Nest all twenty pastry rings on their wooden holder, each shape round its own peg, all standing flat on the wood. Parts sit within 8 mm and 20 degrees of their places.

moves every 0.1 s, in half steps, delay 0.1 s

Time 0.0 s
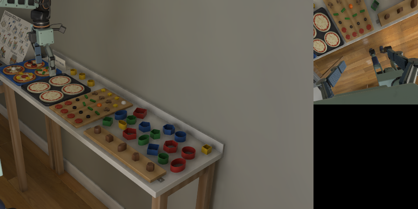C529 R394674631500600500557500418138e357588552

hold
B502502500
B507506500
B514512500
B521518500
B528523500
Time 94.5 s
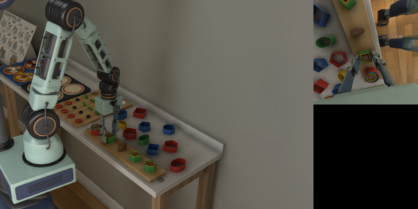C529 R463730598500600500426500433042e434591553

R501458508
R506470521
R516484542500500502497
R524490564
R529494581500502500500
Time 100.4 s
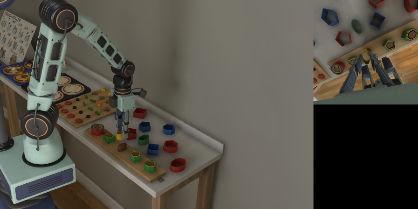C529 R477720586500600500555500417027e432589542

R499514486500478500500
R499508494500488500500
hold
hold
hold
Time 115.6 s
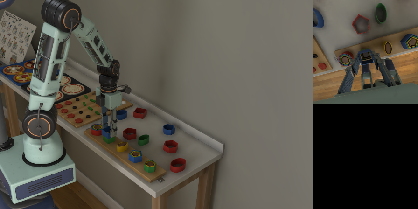C529 R463724598500600500567500426043e434590546

R500526500e534512505
R500520500500500500500e528510503
R500514500e516506503
R500508500e506504505
hold
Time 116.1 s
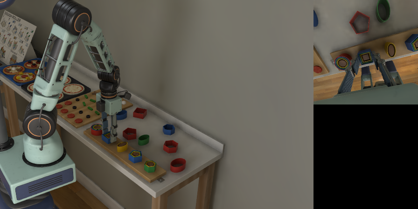C529 R463730598500600500567500426043e441592548

hold
hold
R500500500500500500510
R500500500500500500506
hold
hold
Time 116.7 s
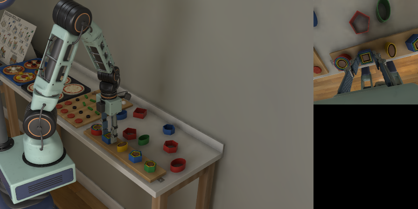C529 R463731598500600500567500426051e441592548

R500486500
R500464500
R506460505500504500500
R517476514500514500500
R538488529500522502521
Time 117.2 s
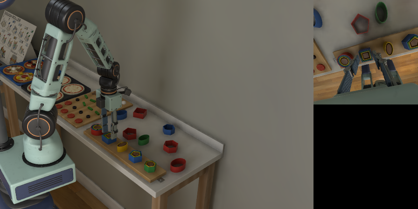C529 R463725598500600500566500425049e436590546

R558492545500526502500
R571498555500528500500
R571508555500530500500
R556514543500526498500
R536514527500520498500
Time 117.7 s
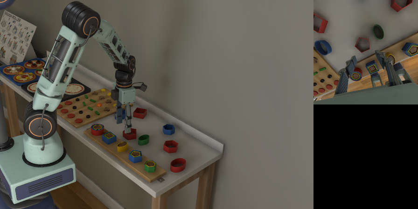C529 R479724610499600500546500411070e449596552

R517508514500514498500
R506504505
hold
hold
hold
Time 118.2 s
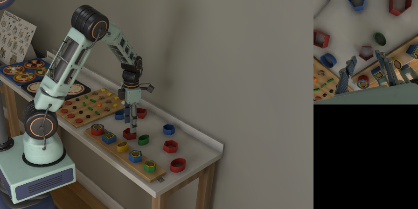C529 R484726614500600499536500407070e453599555

R500512500
R502526502502500500500
R500534502
R498534500
R500526498e518512506
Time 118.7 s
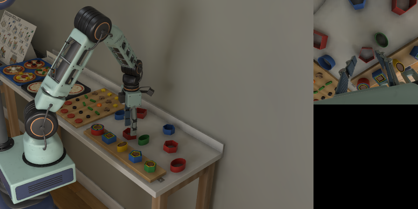C529 R484731614500600500536500407070e456600557

R500518500
R500508500
R500504500
hold
R500500500500500500484
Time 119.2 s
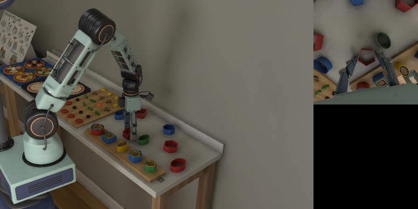C529 R484735614500600500536500407070e458602558

hold
hold
hold
hold
R500500500500500500494
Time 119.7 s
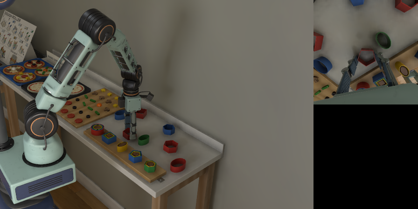C529 R484735614500600500536500407058e458602558

hold
hold
R500476500
R500454498
R503450484500498500500
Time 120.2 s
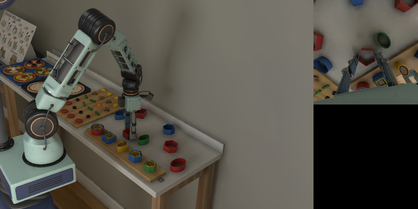C529 R484733614500600500536500407058e457601557

R505456468
R511462443500498500500
R513468419498496500500
R516478407
R516486409498498502500
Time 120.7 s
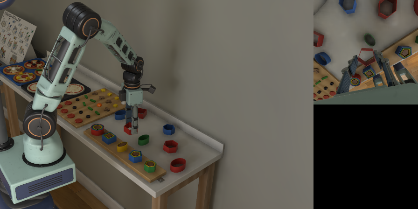C529 R486721602500600501538500408058e447594547

R516492407
R514498407498496500500
R514508413
R515514421500498500500
R511516443498498500500
